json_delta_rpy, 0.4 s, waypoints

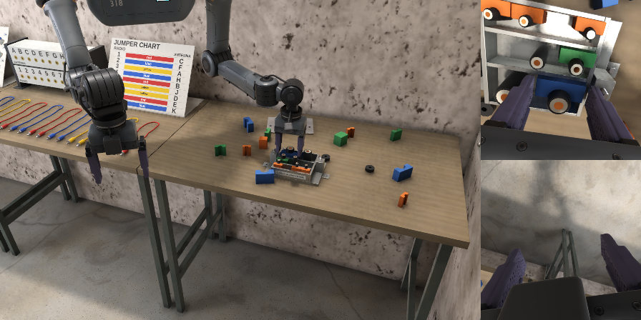R 565 -81 259, 0 0 -100, 0 -100 0, 94. L 253 415 65, 0 0 -100, -54 -84 1, 63. Base. Camera 1351 55 775, -83 14 -55, 19 98 -3

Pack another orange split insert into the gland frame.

{"right": {"position": {"x": 0.0, "y": 0.1, "z": 0.0}}, "left": {"position": {"x": -0.2, "y": -0.1, "z": 14.5}}, "base": {"forward": -0.1, "left": 0.0, "turn_left": 0.0}}
